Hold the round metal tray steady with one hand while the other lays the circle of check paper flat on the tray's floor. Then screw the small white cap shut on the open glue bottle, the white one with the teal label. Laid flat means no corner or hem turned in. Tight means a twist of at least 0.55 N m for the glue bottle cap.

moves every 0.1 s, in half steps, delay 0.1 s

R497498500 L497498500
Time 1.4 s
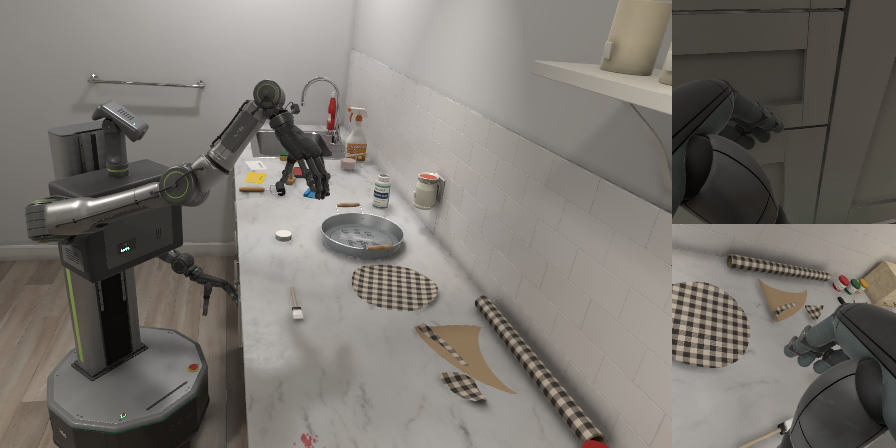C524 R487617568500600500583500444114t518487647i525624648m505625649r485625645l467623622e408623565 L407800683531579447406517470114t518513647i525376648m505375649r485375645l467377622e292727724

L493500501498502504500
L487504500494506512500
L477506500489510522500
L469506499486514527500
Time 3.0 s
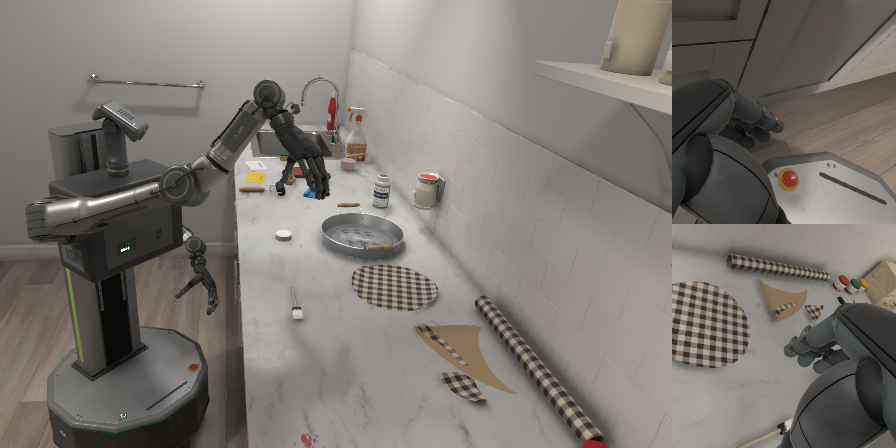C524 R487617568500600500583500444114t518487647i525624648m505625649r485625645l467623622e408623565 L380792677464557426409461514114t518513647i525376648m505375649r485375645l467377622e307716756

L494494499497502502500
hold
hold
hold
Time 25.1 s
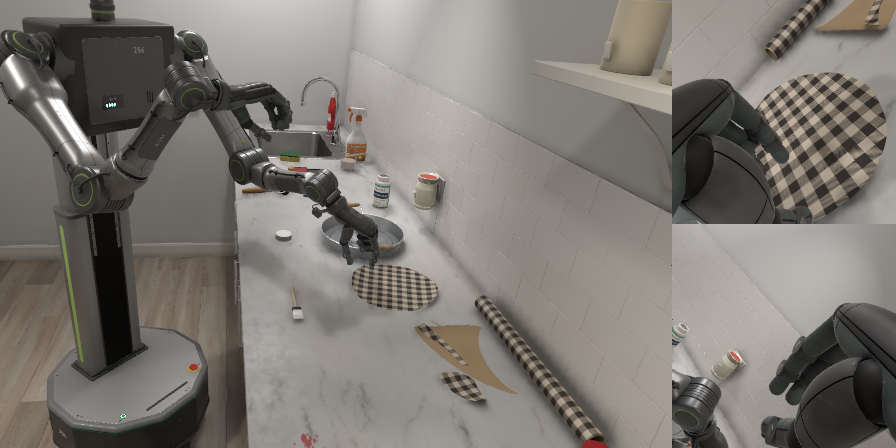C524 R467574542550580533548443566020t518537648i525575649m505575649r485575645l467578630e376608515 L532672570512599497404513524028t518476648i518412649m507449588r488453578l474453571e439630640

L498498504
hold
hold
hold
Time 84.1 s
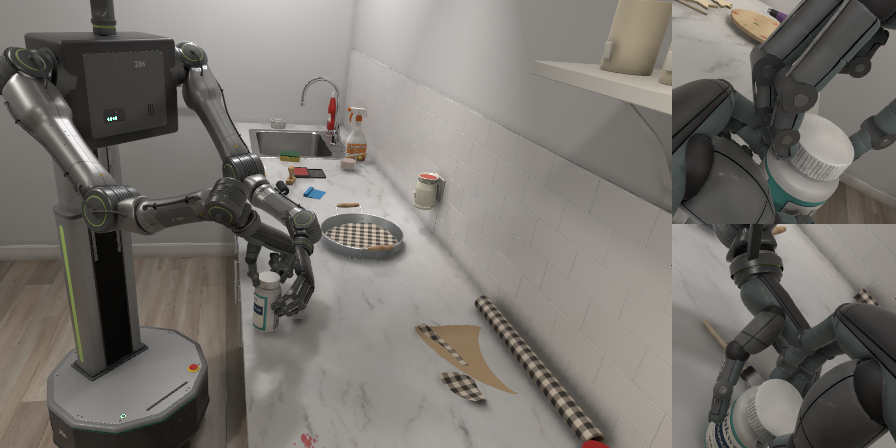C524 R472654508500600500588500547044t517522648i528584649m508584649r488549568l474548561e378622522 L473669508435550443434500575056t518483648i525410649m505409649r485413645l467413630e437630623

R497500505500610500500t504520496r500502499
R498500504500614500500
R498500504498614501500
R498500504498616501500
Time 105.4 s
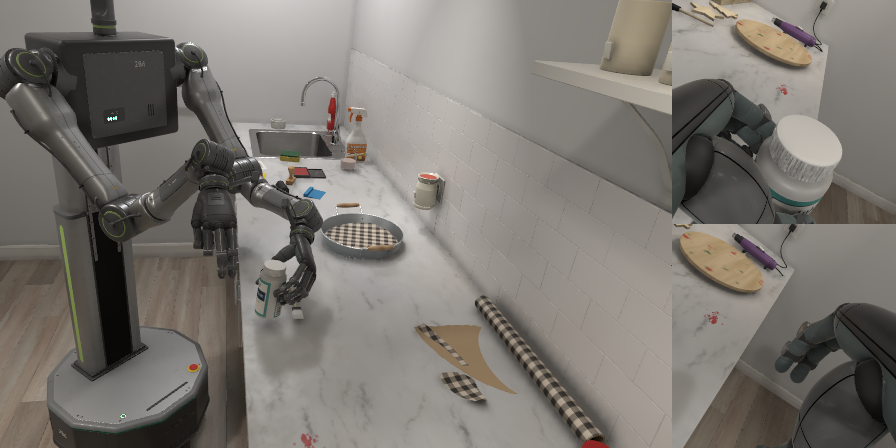C524 R449636488507597478525477406070t518512648i529600649m508600649r488548578l475547570e375640549 L474659510437550441431500573054t517483648i525411649m505409649r485412646l467413630e435634626

L523420571498488501500
L535444595498488501500
L544464610498488501500
L549484622498486501500
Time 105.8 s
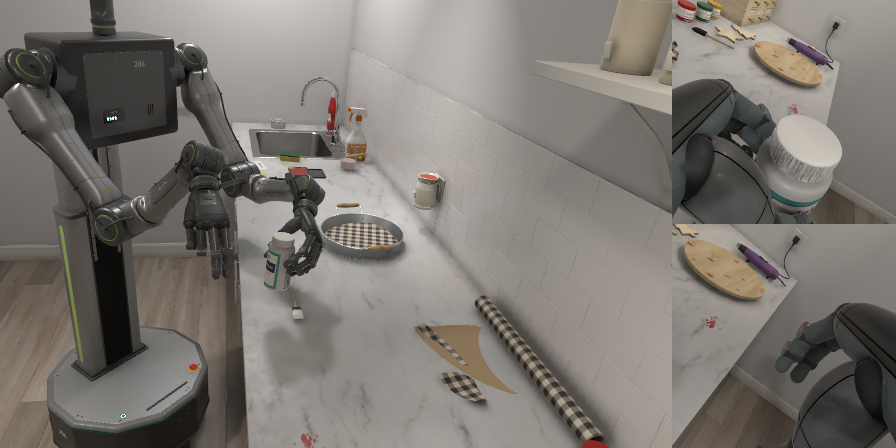C524 R447635486508597476529475408070t518512648i529600649m508600649r488548578l475547570e371643547 L478647522442550436426500567054t517483648i525411649m505409649r485412646l467413630e434640634

L549494627498486501500
L548498628498488501500
L548500628500488500500
L548500628500488500500
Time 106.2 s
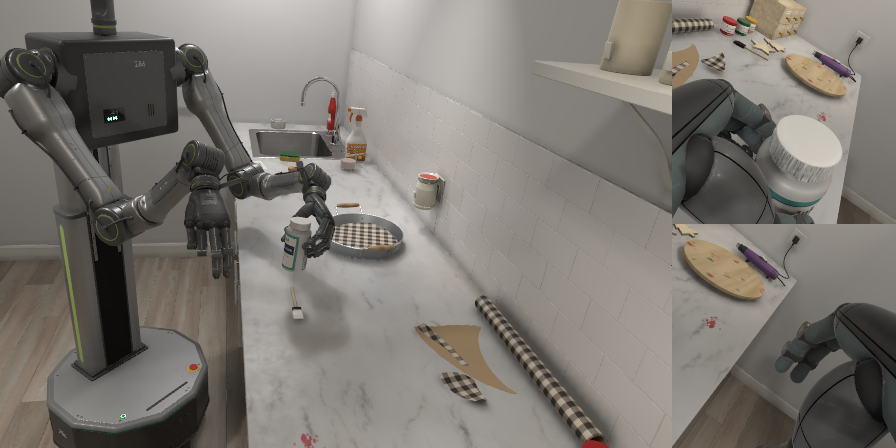C524 R447635486507597476529474408070t518512648i529600649m508600649r488548578l475547570e371642547 L487646543448550431420500560054t517483648i525411649m505409649r485412646l467413630e436647651

L549500627500488500500
L549498627500488500500
L548498625500488500500
L548498625501486502500
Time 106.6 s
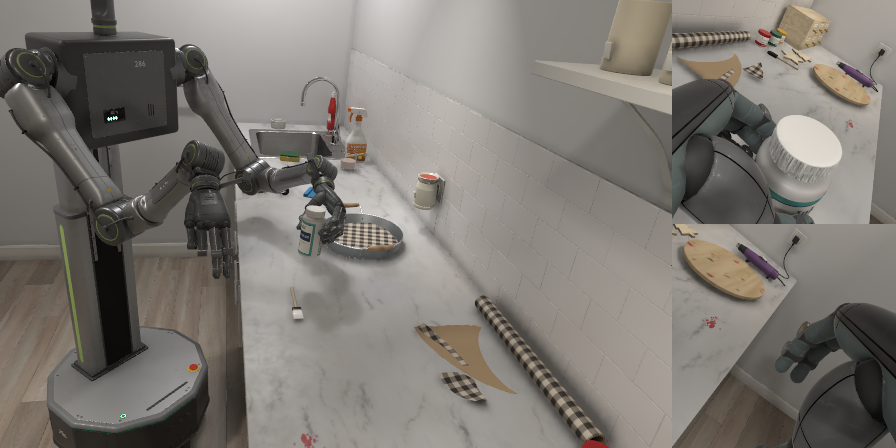C524 R447635486507597476529474408070t518512648i529600649m508600649r488548578l475547570e371642547 L497646565454550427416500554054t517483648i525411649m505409649r485412646l467413630e439650670

L547498624498486501500
L547496624498486501500
L547498624500486500500
L547498624500486500500
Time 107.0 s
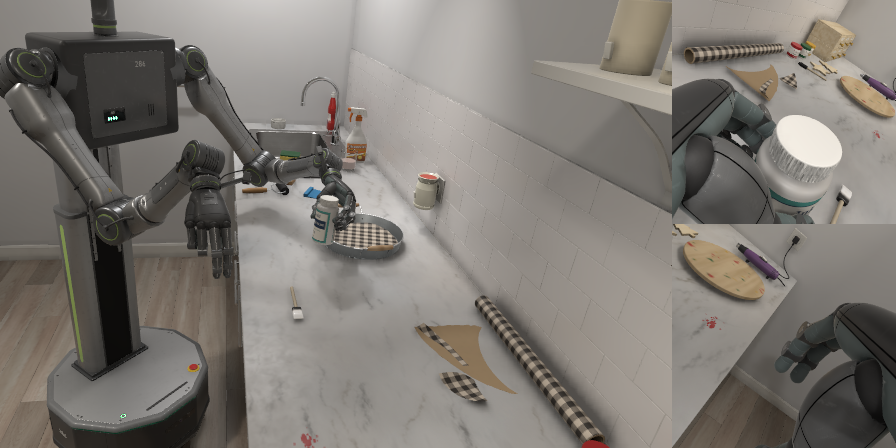C524 R447635486507597475529474408070t518512648i529600649m508600649r488548578l475547570e371642547 L506646586460549423411500546054t517483648i525411649m505409649r485412646l467413630e442649691

L546498622500486500500t502459489r501508498
L546498622500488500500
L546498622500488500500
L547498624500486500500
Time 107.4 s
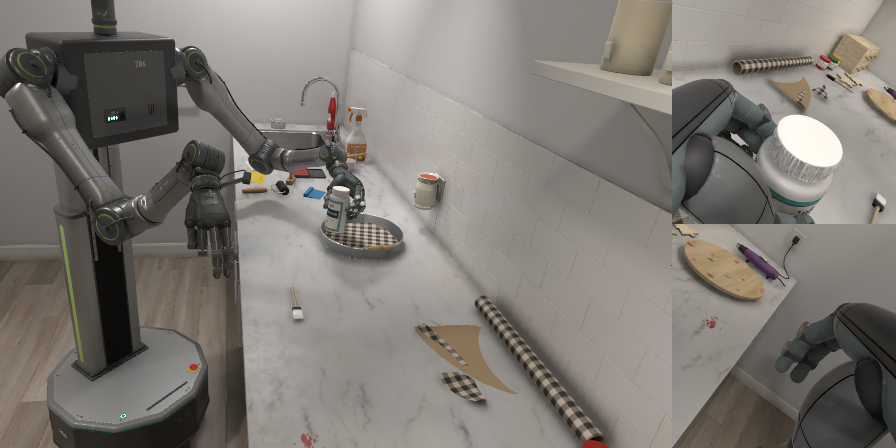C524 R447635486507597475529474408070t518512648i529600649m508600649r488548578l475547570e371642547 L515646608466550420408500539054t517482648i525411649m505409649r485412645l467413630e444644711

L547498624500486500500
L546498622500486500500
L546498622500486500500
L546496622500486500500
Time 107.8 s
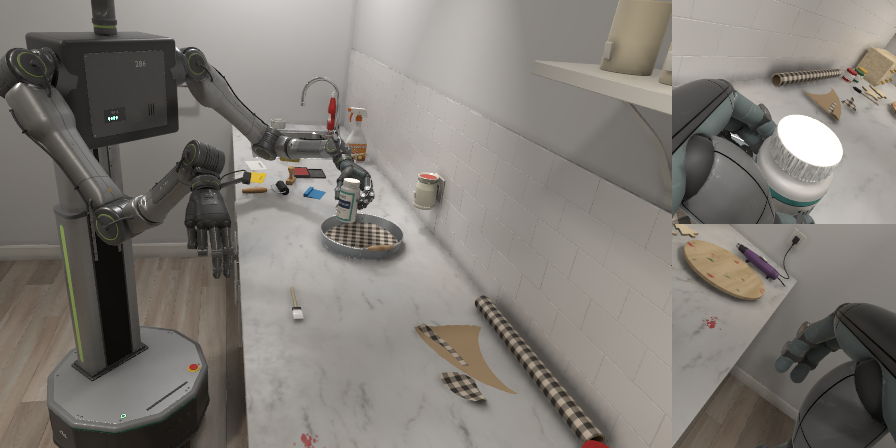C524 R447635486507597475529474408070t518512648i529600649m508600649r488548578l475547570e371642547 L524647629473549417405500531054t517482648i525411649m505409649r485412645l467413630e444636729

L546496622500486500500
L546496622500486500500
L546498622500486500500
L546498622500484500500
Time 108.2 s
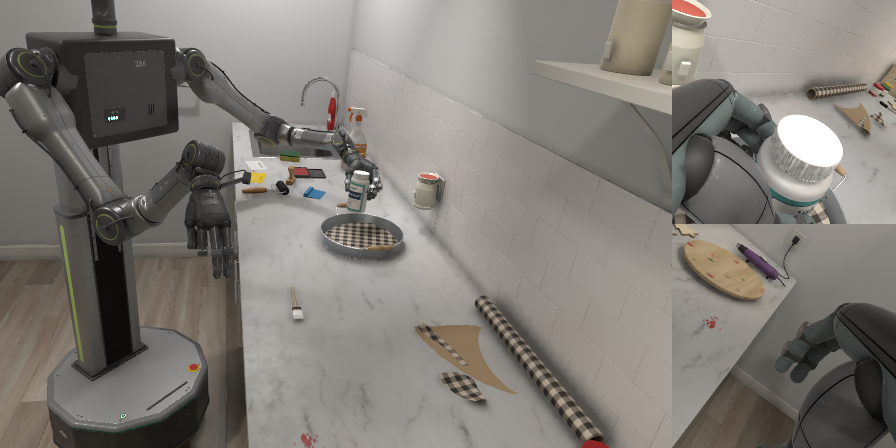C524 R447635486507597475529474408070t518512648i529600649m508600649r488548578l475547570e371642547 L533647650480549415403500523054t517482648i525411649m505409649r485412645l467413630e443627742

L546498622500486500500
L546496622500486500500
L546496622500486500500
L546496622502486499500
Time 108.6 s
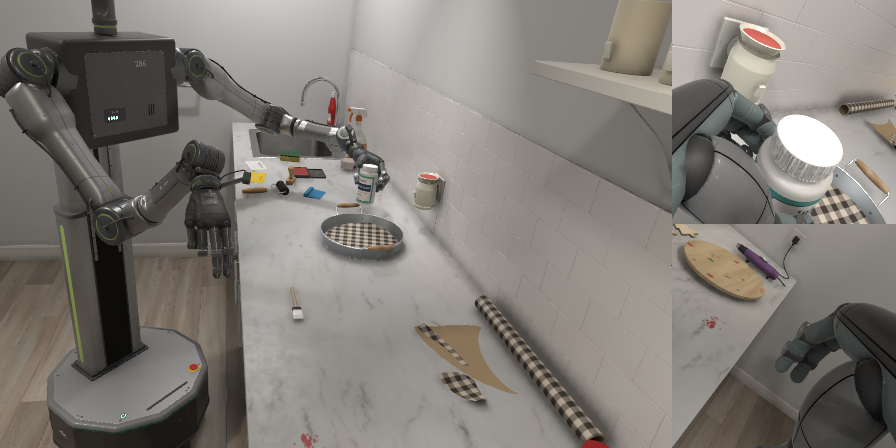C524 R447635486507597475529474408070t518512648i529600649m508600649r488548578l475547570e371642546 L542647672487549414401500515054t517482648i525411649m505409649r485412645l467413630e443618751

L546498622502484499500
L546498622500484500500
L544498620500486500500
L542506615500486500500
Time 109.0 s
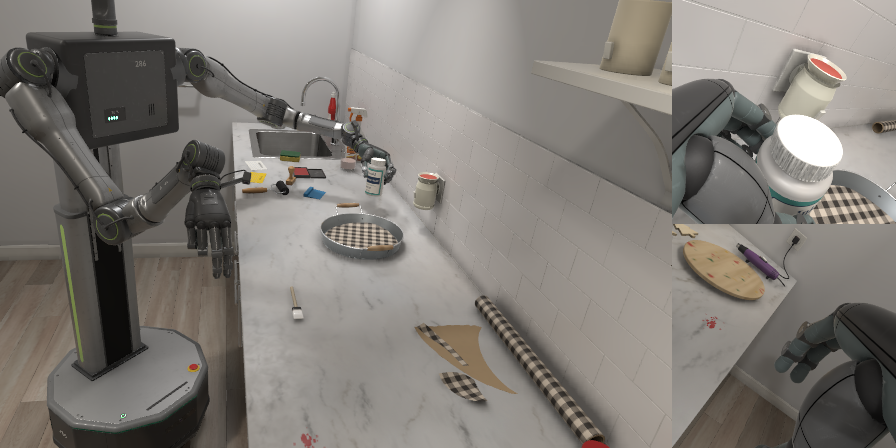C524 R447635486507597475529474408070t518512648i529600649m508600649r488548578l475547570e371642546 L551647693494549413400500506054t517482648i525411649m505409649r485412645l467413630e444612755

L538516603500486500500
L529536579500486500500
L519552556501486502500
L509566534503486500500
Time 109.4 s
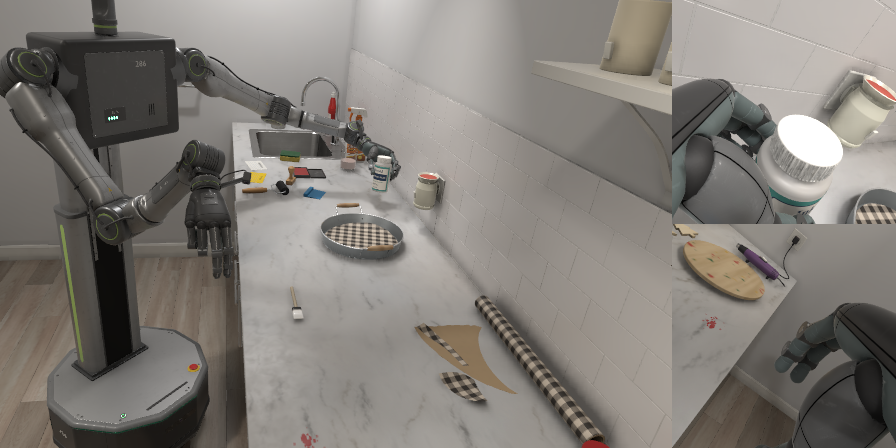C524 R447635486507597475529474408070t518512648i529600649m508600649r488548578l475547570e371642546 L558651710501549413400500498054t517482648i525411649m505409649r485412645l467413630e447609753

L502572522503488500500
L500568513502490499500
L500558510500492500500
L498542504500494500500
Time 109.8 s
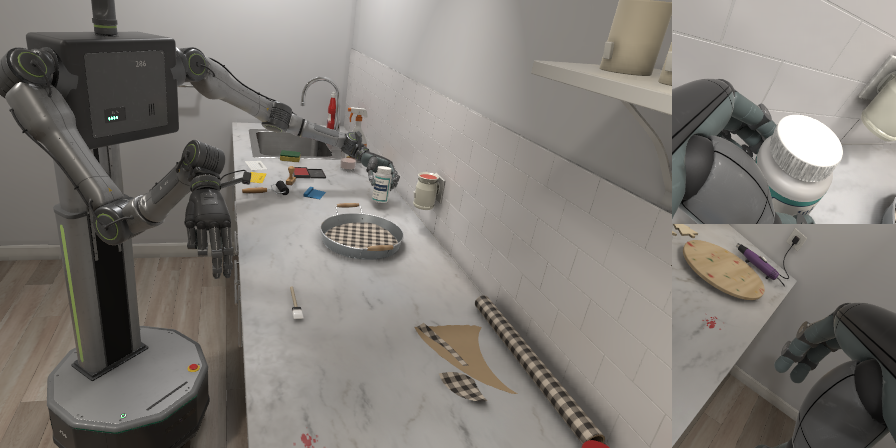C524 R447635486507597475529474408070t518512648i529600649m508600649r488548578l475547570e371642546 L560664715507550413400500492054t517482648i525411649m505409649r485412645l467413630e449614748

L497526502
L494518499
L494512499
L494512499
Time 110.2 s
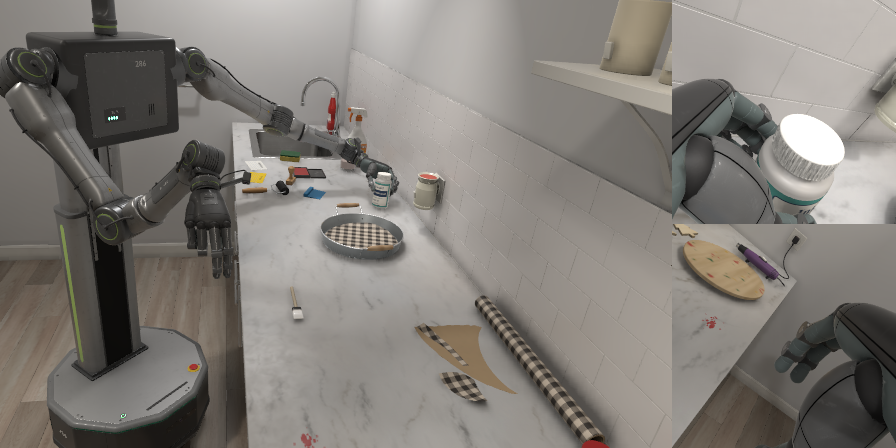C524 R447635486507597475529474408070t518512648i529600649m508600649r488548578l475547570e371642546 L560669715509549413401500490054t519483648i525411649m505409649r486413645l467413630e451617743

hold
hold
hold
hold
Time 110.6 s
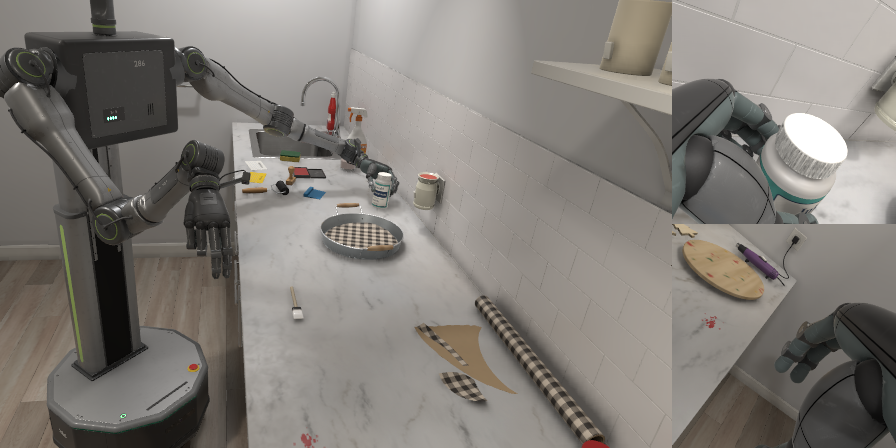C524 R447635486507597475529474408070t518512648i529600649m508600649r488548578l475547570e371642547 L560669715509549414401500490054t520483648i526411649m505410649r486413645l467413630e452617742

hold
hold
R500498497
R502500496
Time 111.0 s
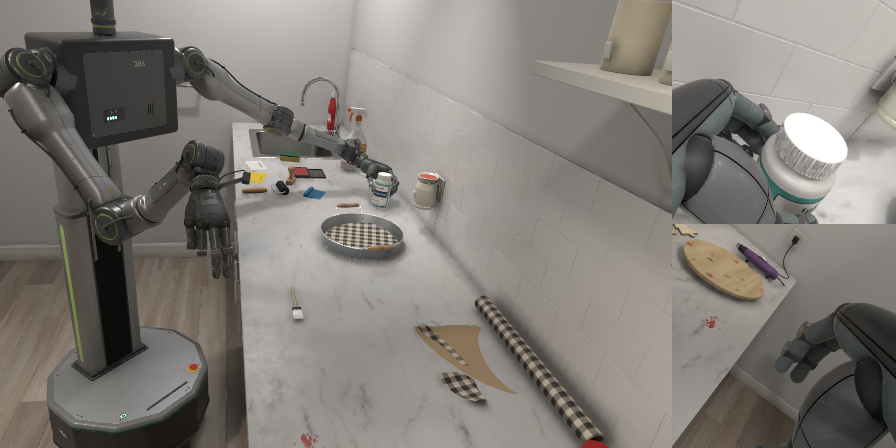C524 R447635486507597475529474408070t518512648i529600649m508600649r488548578l475547570e371642547 L560669715509550414401500490054t520483648i526411649m505410649r486413645l467413630e452617742

R503500495
hold
hold
hold
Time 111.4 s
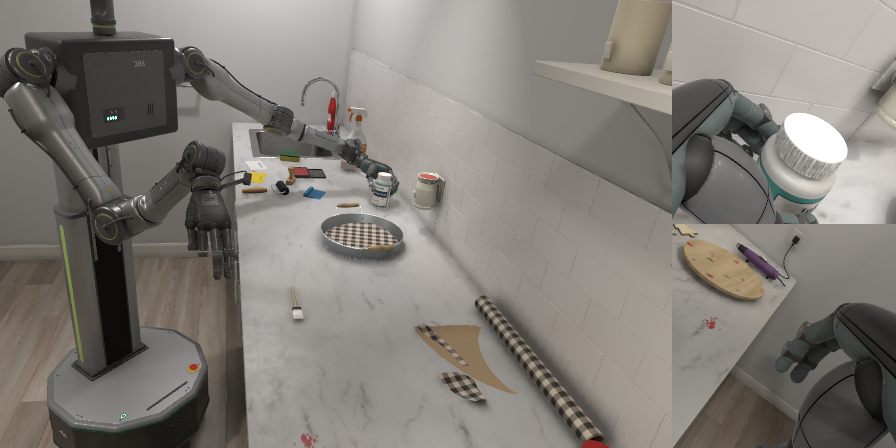C524 R448636485507597475529474408070t518512648i529600649m508600649r488548578l475547570e371642546 L560669715509550414401500490054t520483648i526411649m505410649r486413645l467413630e452617742

Lt498470494i499515497m501509498r500504499
Lt499491499i500504499m500503499r500501500
Lt500501500i500499500m499500500r500499500
Lm499499500l500499500
L493504501t499499500i500499500m500499500r500499500l500498500
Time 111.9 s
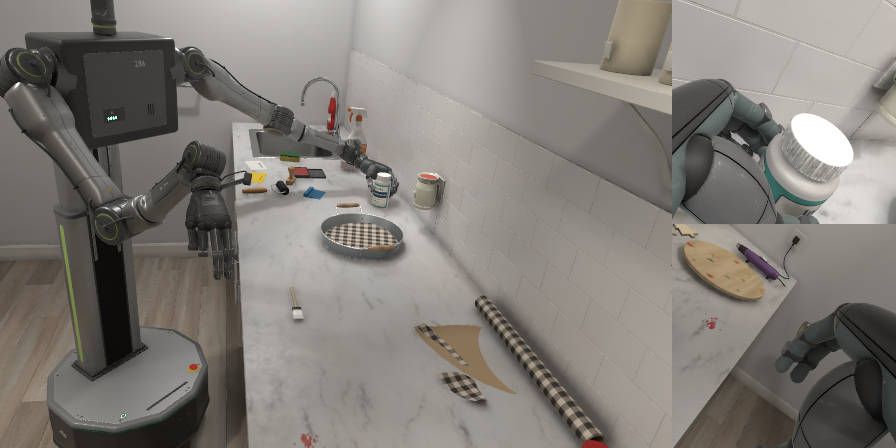C524 R448636486507597475529474408070t518512648i529600649m508600649r488548578l475547570e371642546 L560670715509550414401500490058t521486648i526410649m505409649r486412645l467413630e452617742

Lt499499500i500499500m500498500r500499500
Lt499501500i500496500m500496500r500497500l500496500
Lt498504499i499492500m500493500r500491500l500491500
Lt498506499i499489500m500491500r500486500l501487500
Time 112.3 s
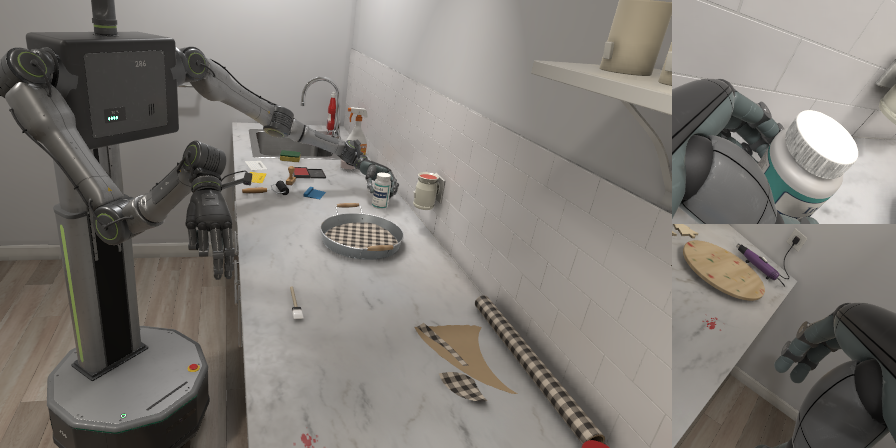C524 R448635486507597475529474408070t518512648i529600649m508600649r488548578l475547570e371642546 L560671715509550414401499490063t520487648i526407649m505406649r486409645l467409630e452617742

Lt498507500i500489500m500490500r499487500l501487500
Lt499507500i500490500m500489500r499489500l501491500
Lt499507500i500492500m500491500r500492500l500494499
Lt500504500i500496500m500495500r500495500l500495498
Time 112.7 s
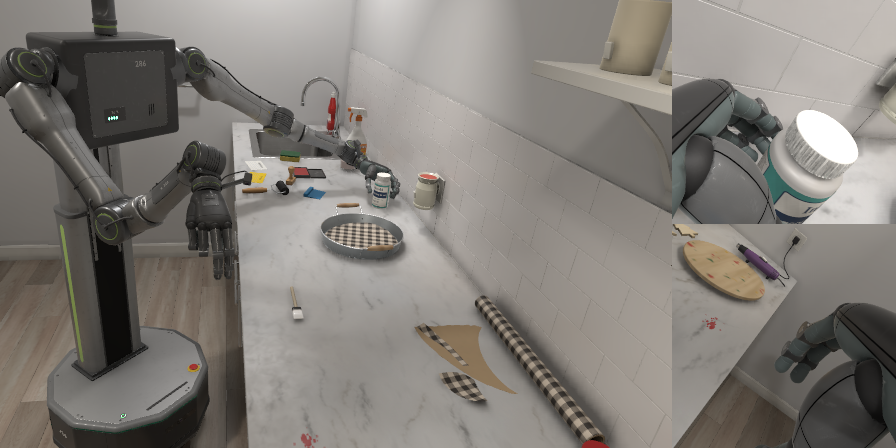C524 R448636486507597475529474408070t518512648i529600649m508600649r488548578l475547570e371642546 L560671715509550414401499490085t518495648i525393649m505392649r485393645l467393630e452617742

Lm500499500l500495498
hold
Ll500499500
L495492504
L493482521
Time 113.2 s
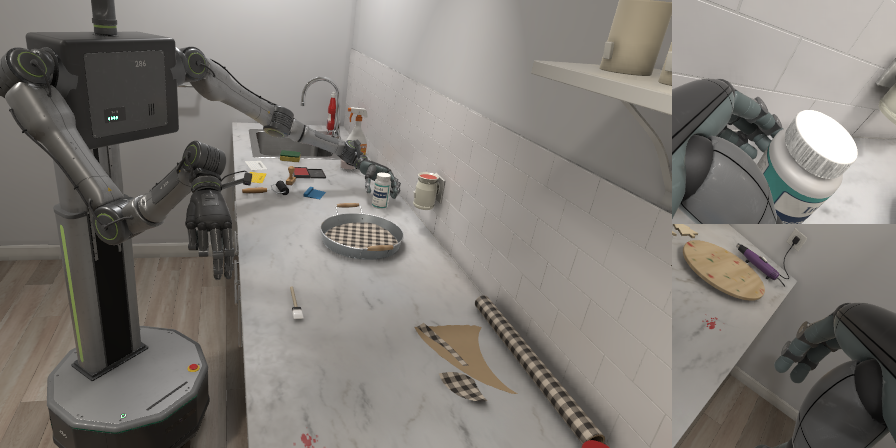C524 R448636486507597475529474408070t518512648i529600649m508600649r488548578l475547570e371642546 L560671715509550414401499490090t518499648i525391649m505390649r485390645l467388628e452617742

L491470540
L488462556
L488454558
L485446555
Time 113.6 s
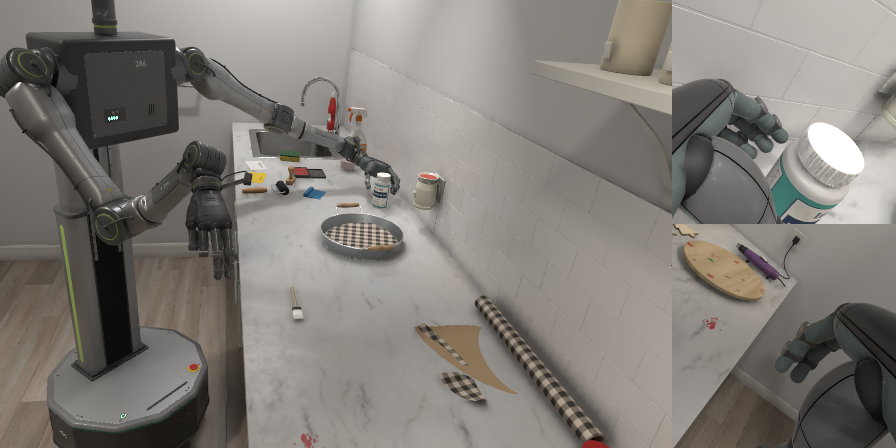C524 R448636486507597475529474408070t518512648i529600649m508600649r488548578l475547570e371642546 L559668721509550414401499490090t518499648i525391649m505390649r485390645l467389628e452615745

L483434552
L478420546
L473410540
L475414530
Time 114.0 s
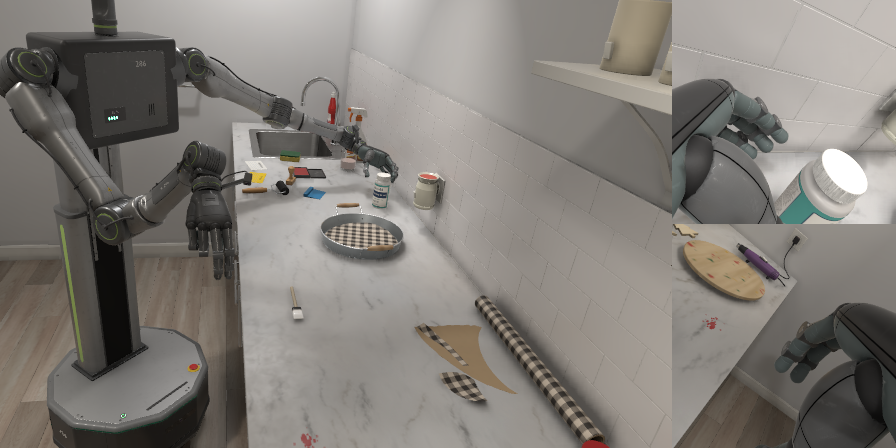C524 R448636486507597475529474408070t518512648i529600649m508600649r488548578l475547570e371642546 L557658730509550414401499490090t518499648i525391649m505390649r485390645l467389628e448609753

L478432520
L486458511
hold
hold
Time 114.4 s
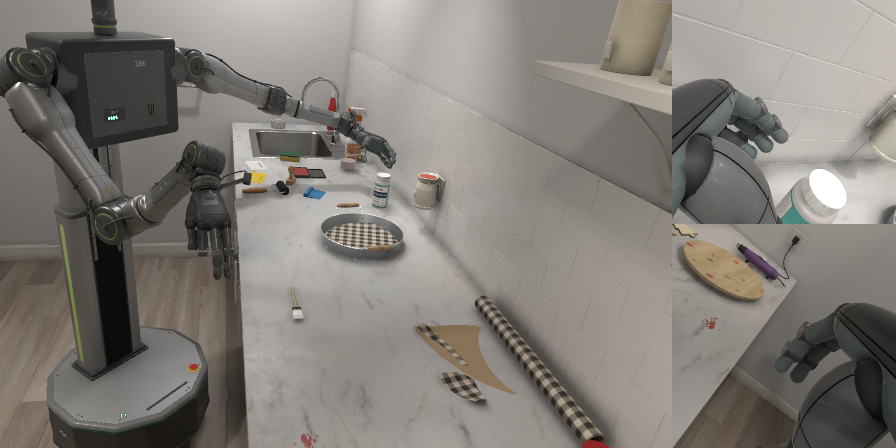C524 R448635486507597475529474408070t518512648i529600649m508600649r488548578l475547570e371642546 L554646735509550414401499490090t518499648i525391649m505390649r485390645l467389628e443601763

hold
hold
hold
hold
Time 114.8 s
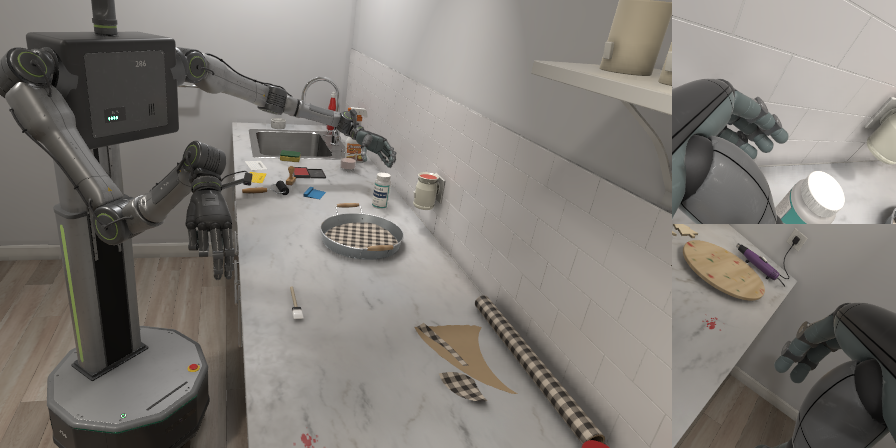C524 R448636486507597475529474408070t518512648i529600649m508600649r488548578l475547570e371642546 L554645735509550414401499490090t518499648i525391649m505390649r485390645l467389628e443601763

L494494499
L493494501
hold
hold
hold
